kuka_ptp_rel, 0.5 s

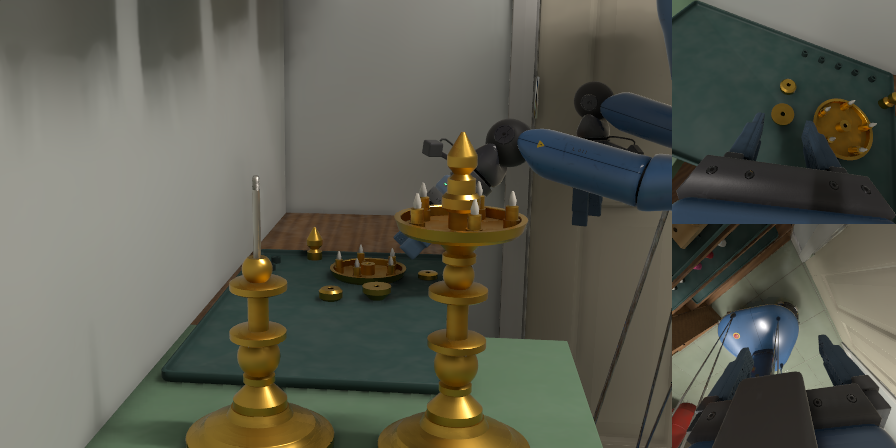R joints 0 -26 132 0 -106 0, 272 -215 843, 0 0 -100, 0 -100 0, 94. L joints -4 -23 124 -29 -66 -138, 422 293 876, 58 41 -71, 57 -82 0, 54. Torso joints 693. Base. Camera -180 1589 1230, 48 -85 -22, -87 -49 0

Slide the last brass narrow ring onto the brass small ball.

R: PTP_REL {A1 -0.03, A2 -0.07, A3 0.07, A4 -0.01, A5 0.03, A6 0.03}
L: PTP_REL {A1 -19.63, A2 3.41, A3 -7.20, A4 -6.39, A5 -2.12, A6 11.74}
